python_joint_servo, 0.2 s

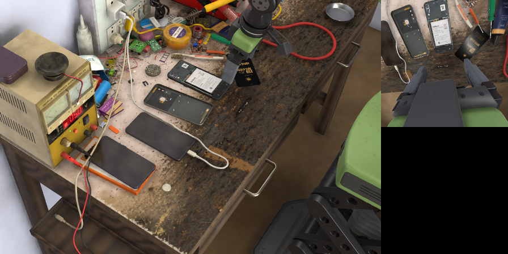R joints -16 39 -19 112 -13 19 5, 440 31 873, 17 1 -99, 5 -100 -1, 94. Torso joints 193. Camera 51 882 1759, 33 -54 -77, -83 -56 4
arm.servo_j([-0.272, 0.687, -0.330, 1.963, -0.230, 0.333, 0.079])
arm.gripper.move(0.094)
torso.move(0.193)

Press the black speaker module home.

finish()
